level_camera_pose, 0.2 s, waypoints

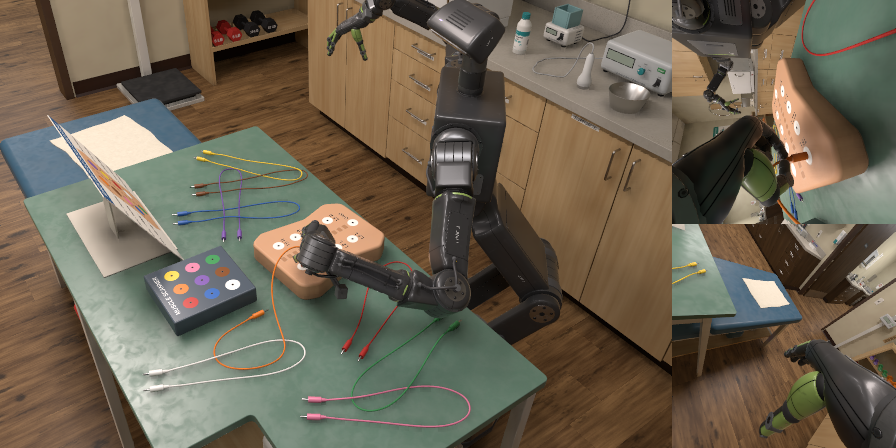R 48 880 1975, 0 100 -1, -94 1 33, 96, tips 15 -12 123, 21 106 124, 4 106 125, -13 107 122, -28 104 102. L -66 1004 1151, -57 68 46, -62 0 -78, 0, tips 17 -35 107, 19 -50 109, 6 -45 63, -10 -43 56, -22 -42 51. Base. Camera 1989, 1 62 78, 100 -1 0
R512720744500600499406501533096t500500500i500500500m500500500r500500500l500500500 L484751538443568546438500422000t500500500i500500500m500500500r500500500l500500500 B500500500

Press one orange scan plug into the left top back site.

L484753538443568546438500422000t503480487i505520483
